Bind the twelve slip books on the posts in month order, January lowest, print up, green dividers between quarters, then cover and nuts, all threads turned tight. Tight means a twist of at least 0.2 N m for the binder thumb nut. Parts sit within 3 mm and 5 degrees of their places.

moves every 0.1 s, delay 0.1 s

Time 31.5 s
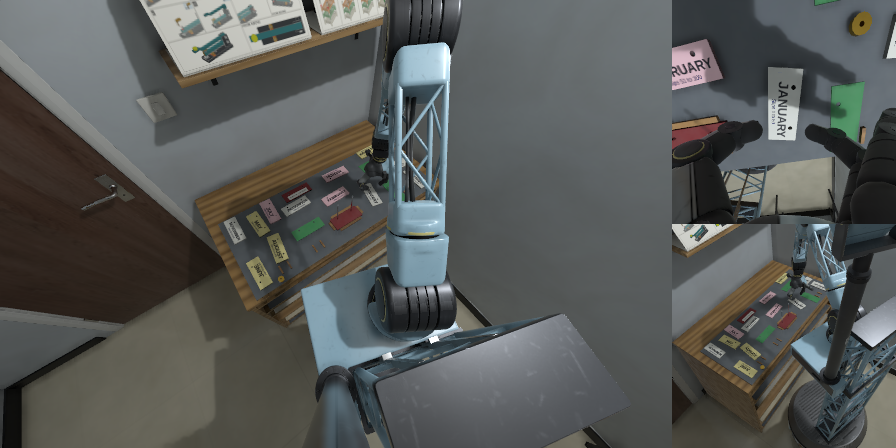C560 R547712426500600500592500539053t500460663i530623658m500537665r470623658e537542372

R500526500
R500533500
R500529499
R500519499t500502497m500499497
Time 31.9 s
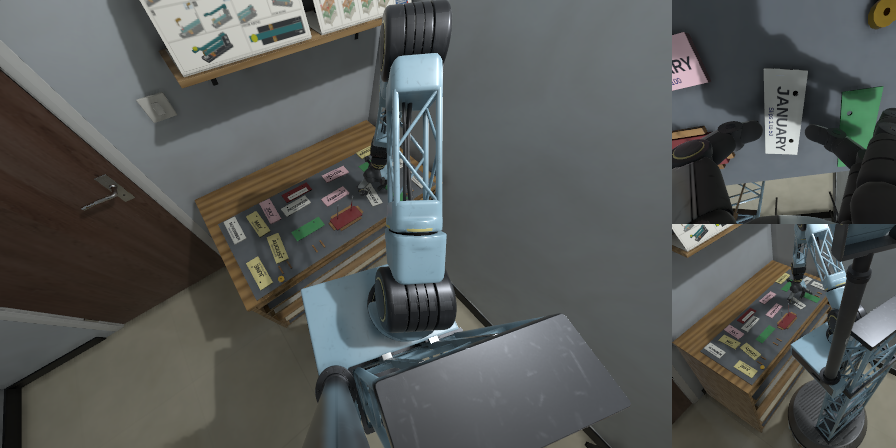C560 R547723426500600499592500539053t500460663i530623658m500537665r470623658e538548376

R500509500t500506495m500495495
R500505500t500505496
Rm500496498
Rt500501499m500496500
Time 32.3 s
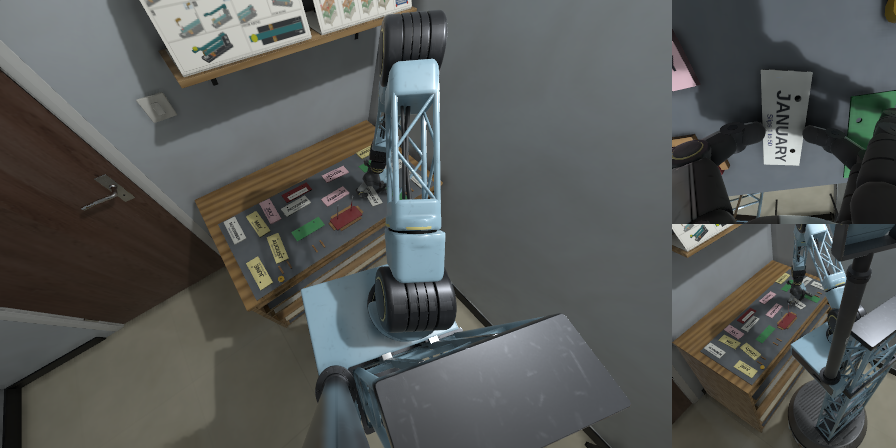C560 R547727426500600500592500539045t500465659i530623658m500533660r470623658e538552379

Rt500497503i500501499m500498499r500501499
Rt500500503i500498501m500494498r500498501
Rt500502502i500493505m500494497r500493505
R500496500t500503500i500491507m500493498r500491507
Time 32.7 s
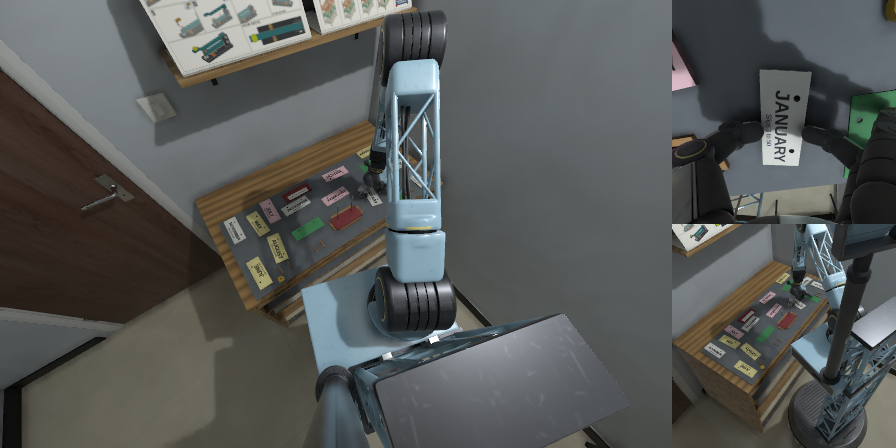C560 R547727426500600500592500539046t500463661i530618663m500532660r470618663e538552380

R500490500t500504497i500493505r500493505
R499475499500498500500i500497502r500497502
R497461497500495500500t500505497i500499500r500499500
R491452491500487500500i500501499m500494498r500501499
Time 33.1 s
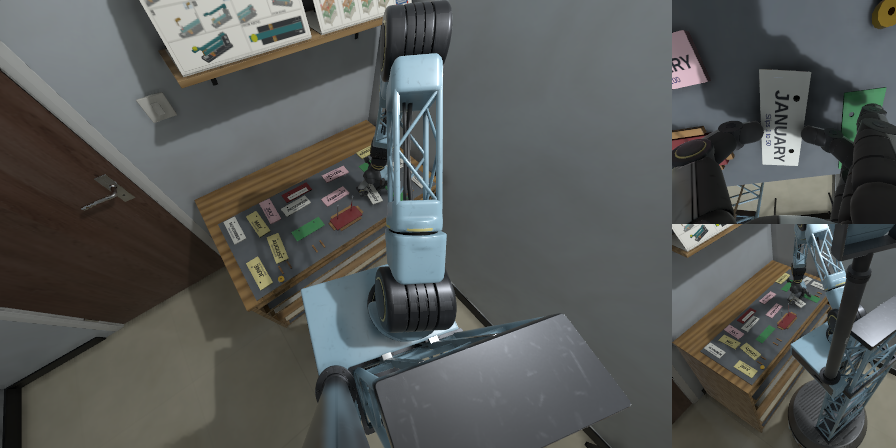C560 R547719426500600500591500540046t500462660i530606671m500532660r470606671e538548377

R484449484500477500500
R477448478500466500500
R473450472499458500500
R471461470499454500500
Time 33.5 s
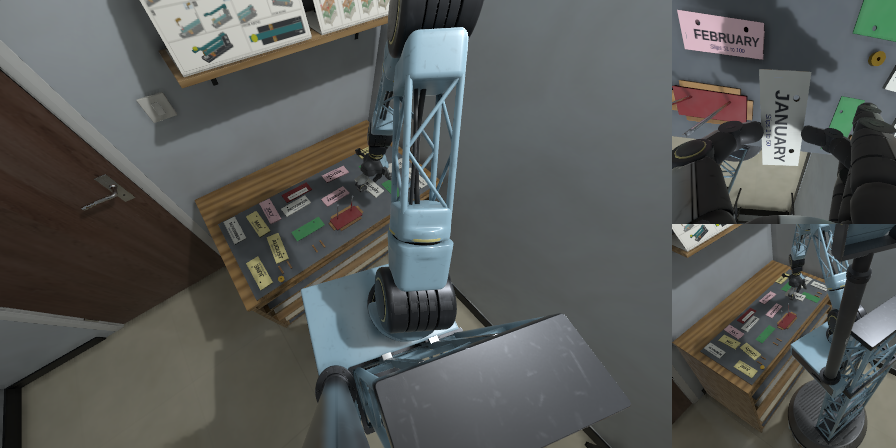C560 R540698418500600501569499572046t500462660i530603673m500532660r470603674e537531362

R470473469499453500500
R470487469498453500500
R470497469498453500500
R470503469499454501500
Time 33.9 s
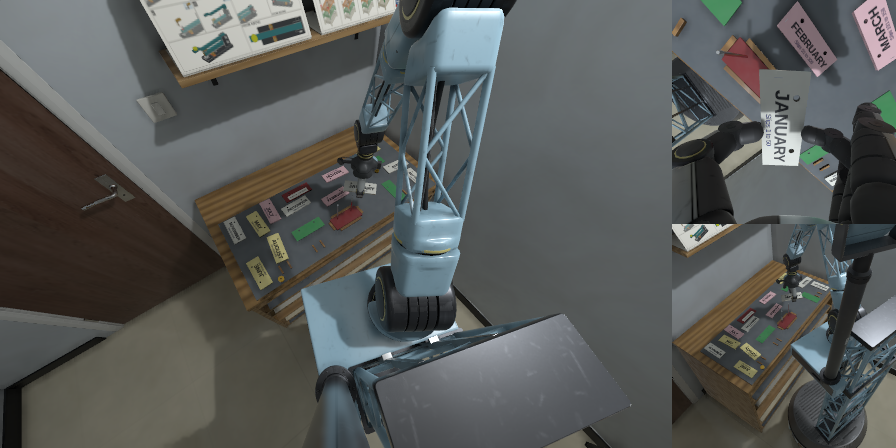C560 R527688405501600501506499600046t500462660i530603674m500532660r470603674e539520348

R472504471499457501500
R478503476499465501500
R483503483499474500500
R490502490500485500500
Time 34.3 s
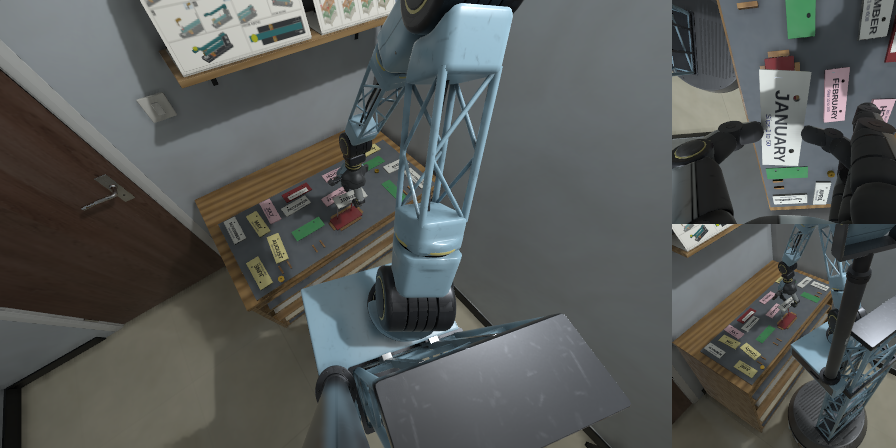C560 R517689394500600500450500586046t500462660i530603674m500532660r470603674e539518345

R496500496500494501500
hold
R501500500
hold
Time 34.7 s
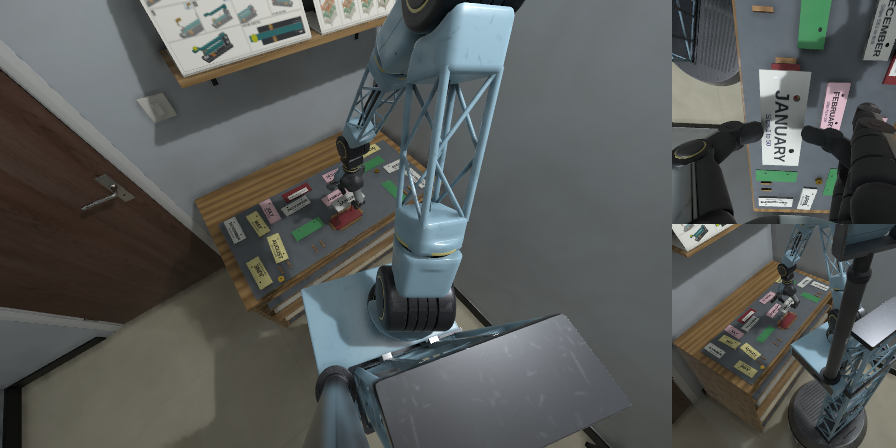C560 R515690392500600500442500581046t500462660i530603674m500532660r470603674e539518345

hold
hold
hold
hold
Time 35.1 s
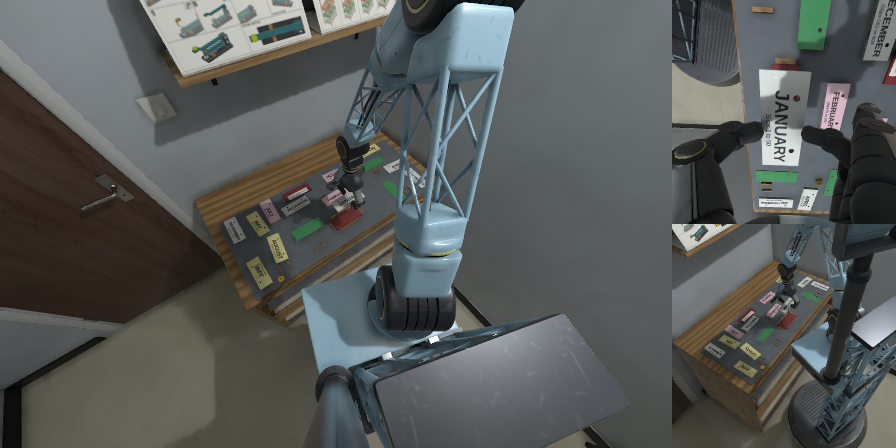C560 R515690392500600500442500581046t500462660i530603674m500532660r470603674e540518345

R499503501
R499506502
R499507501500499500500
R500507500
R501507499
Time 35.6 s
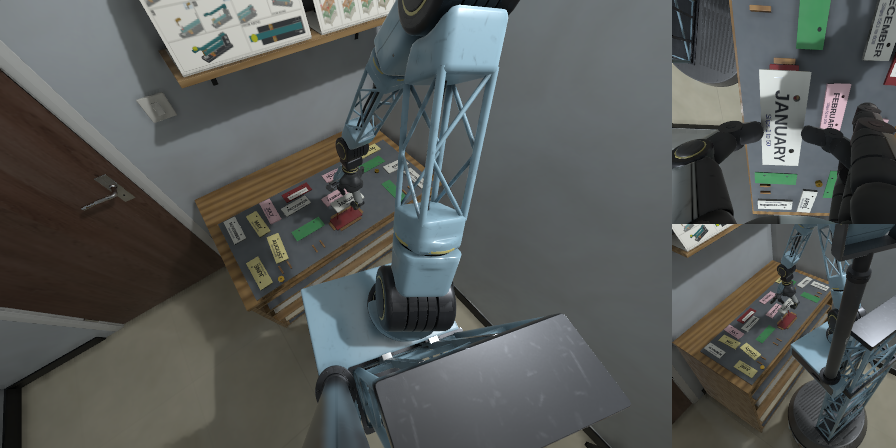C560 R514692392500600500441500581046t500462660i530603674m500532660r470603674e539519347

R501507500
R500504500
R500502500
hold
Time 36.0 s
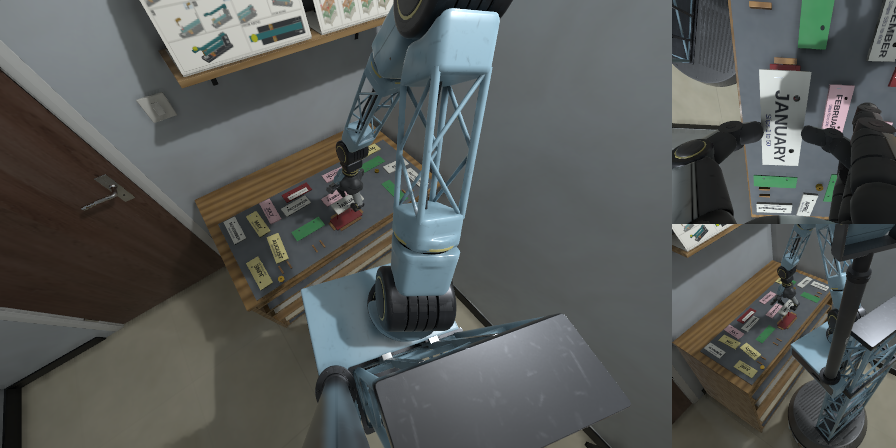C560 R514695392500600500441500581046t500462660i530603674m500532660r470603674e538521349

hold
hold
R500504500
R500511500
